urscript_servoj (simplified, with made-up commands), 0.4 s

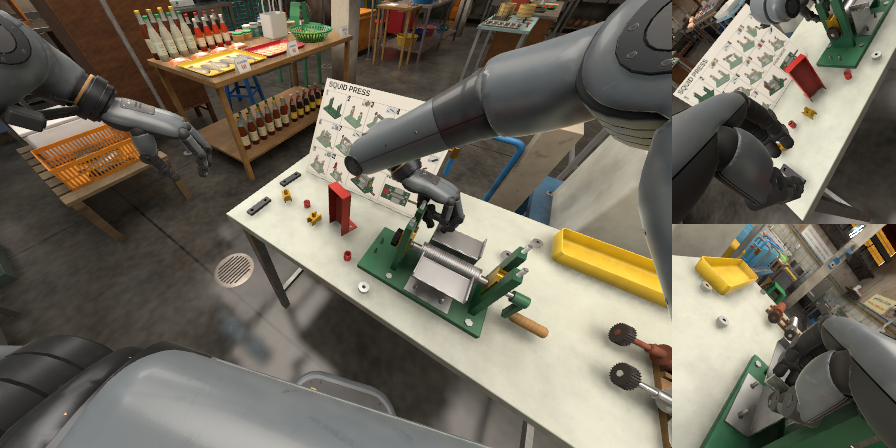R joints 124 19 -128 86 135 -105 162, 499 -124 921, -24 -28 -93, -26 -91 34, 15, tips 16 32 123, 25 64 124, 6 63 124, -13 41 60. L joints -40 86 63 121 122 -79 -29, 401 390 1040, 0 0 -100, -64 77 0, 32, tips 16 -22 123, 26 -71 125, 6 -71 125, -15 -71 121. Torso joints 560. Base. Head 14 50. Camera 125 19 1310, 62 16 -77, 25 -97 0
right: servoj([2.1729, 0.3271, -2.2307, 1.5029, 2.3477, -1.8323, 2.8349])
right: rq_move(215)
right: set_thumb([0.016, 0.032, 0.123])
right: set_index([0.025, 0.064, 0.124])
right: set_middle([0.006, 0.063, 0.124])
right: set_ring([-0.013, 0.041, 0.060])
left: servoj([-0.7017, 1.4980, 1.1026, 2.1086, 2.1313, -1.3739, -0.5015])
left: rq_move(169)
left: set_thumb([0.016, -0.022, 0.123])
left: set_index([0.026, -0.071, 0.125])
left: set_middle([0.006, -0.071, 0.125])
left: set_ring([-0.015, -0.071, 0.121])
set_torso([0.560])
set_base([0.000, 0.000, 0.0000])
set_head([0.2503, 0.8754])

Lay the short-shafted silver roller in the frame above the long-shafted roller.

right: servoj([2.1931, 0.3411, -2.2243, 1.5091, 2.3526, -1.8496, 2.8280])
right: rq_move(209)
right: set_thumb([0.016, 0.030, 0.123])
right: set_index([0.025, 0.063, 0.124])
right: set_middle([0.006, 0.064, 0.124])
right: set_ring([-0.013, 0.040, 0.066])
left: servoj([-0.7018, 1.4971, 1.1034, 2.1095, 2.1311, -1.3743, -0.5011])
left: rq_move(168)
left: set_thumb([0.016, -0.023, 0.123])
left: set_index([0.026, -0.072, 0.125])
set_base([0.000, 0.000, -0.0002])
